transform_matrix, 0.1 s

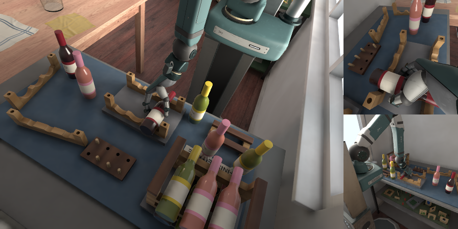R 480 -82 874, 54 47 -69, 5 -84 -54, 59, tips 15 10 124, 24 84 125, 6 84 125. Base. Camera 839 97 1427, -56 -19 -81, -49 86 13
matrix: 0.840 0.045 0.541 0.480 -0.261 -0.841 0.474 -0.082 0.476 -0.539 -0.694 0.874; gripper: 0.059; thumb: 0.015 0.010 0.124; index: 0.024 0.084 0.125; middle: 0.006 0.084 0.125
base: 0.000 0.000 0.000

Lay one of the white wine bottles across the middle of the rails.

matrix: 0.839 0.041 0.543 0.478 -0.264 -0.841 0.472 -0.083 0.476 -0.539 -0.695 0.876; gripper: 0.058; thumb: 0.016 0.009 0.124; index: 0.024 0.083 0.125; middle: 0.007 0.084 0.125
